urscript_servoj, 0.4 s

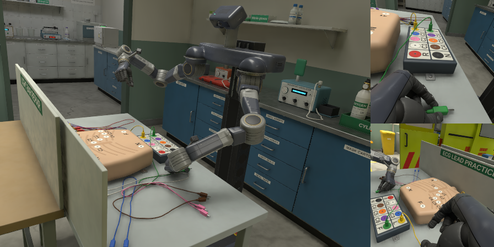R joints 79 70 -56 84 118 -96 -23, 415 -322 258, -19 50 -85, 75 63 21, 11, tips 15 28 124, 15 65 125, 7 44 74, -10 40 66, -21 39 59. L joints 45 67 -97 50 125 -98 -62, 407 222 14, -69 -12 -71, -17 99 0, 0, tips 16 -35 125, 16 -57 126, 7 -44 66, -10 -40 58, -21 -40 53. Torso joints 543. Base. Camera 1071 1078 590, -57 -76 -33, -82 57 10
servoj([1.3746, 1.2203, -0.9785, 1.4636, 2.0558, -1.6750, -0.4005]) # right
rq_move(225) # right
set_thumb([0.015, 0.028, 0.124]) # right
set_index([0.015, 0.065, 0.125]) # right
set_middle([0.007, 0.044, 0.074]) # right
set_ring([-0.010, 0.040, 0.066]) # right
set_little([-0.021, 0.039, 0.059]) # right
servoj([0.7917, 1.1714, -1.6980, 0.8667, 2.1875, -1.7030, -1.0837]) # left
rq_move(255) # left
set_thumb([0.016, -0.035, 0.125]) # left
set_index([0.016, -0.057, 0.126]) # left
set_middle([0.007, -0.044, 0.066]) # left
set_ring([-0.010, -0.040, 0.058]) # left
set_little([-0.021, -0.040, 0.053]) # left
set_torso([0.543])
set_base([0.000, 0.000, 0.0000])

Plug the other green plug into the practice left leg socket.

servoj([1.3757, 1.2206, -0.9780, 1.4649, 2.0564, -1.6755, -0.3997]) # right
rq_move(224) # right
servoj([0.8372, 1.2908, -1.6372, 1.0182, 2.2376, -1.6793, -0.9503]) # left
set_thumb([0.016, -0.050, 0.121]) # left
set_index([0.018, -0.042, 0.121]) # left
set_middle([0.007, -0.045, 0.063]) # left
set_ring([-0.011, -0.042, 0.056]) # left
set_little([-0.021, -0.041, 0.051]) # left
set_base([0.000, 0.000, -0.0002])
